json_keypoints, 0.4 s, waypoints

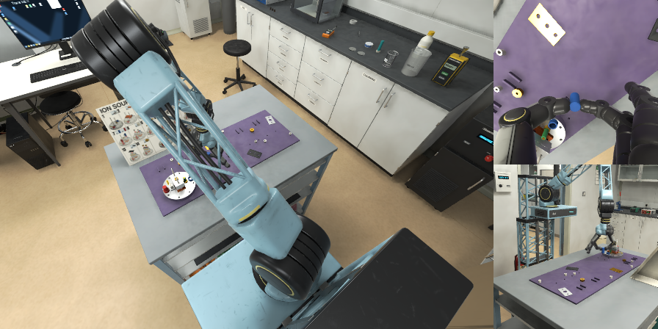R 656 -94 92, 0 0 -100, -77 -64 0, 12, tips 0 -20 157, 30 95 176, 0 15 160, -30 101 174. Base. Camera 0 160 913, 49 -36 -80, -59 -81 0
{"arm": {"points": [655.8, -94.3, 211.7, 668.4, -84.2, 91.7, 644.0, -104.4, 91.6], "thumb": [0.0, -20.0, 157.1], "index": [30.3, 95.2, 175.7], "middle": [0.0, 15.1, 159.6], "ring": [-30.3, 101.4, 174.3]}, "base": [0.0, 0.0, 0.000]}

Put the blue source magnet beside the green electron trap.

{"arm": {"points": [634.7, 5.4, 216.3, 642.5, 11.3, 96.3, 625.7, 0.6, 96.3], "thumb": [0.0, -11.8, 153.3], "index": [30.3, 94.9, 175.9], "middle": [0.0, 1.3, 152.5], "ring": [-30.3, 107.5, 170.1]}}
